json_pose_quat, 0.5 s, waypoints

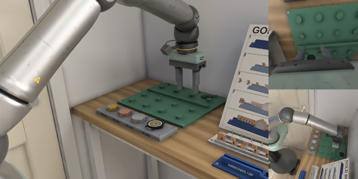R 671 11 58, 0 0 -100, 0 100 0, 53. Camera -36 -548 404, 61 71 -35, 73 -67 -9
{"arm": {"position": [0.671, 0.011, 0.058], "rotation": [0.002, 0.000, -1.000, -0.001], "gripper": 0.053}}

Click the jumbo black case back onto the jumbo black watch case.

{"arm": {"position": [0.751, -0.006, 0.032], "rotation": [-0.002, -0.001, -1.000, 0.000]}}
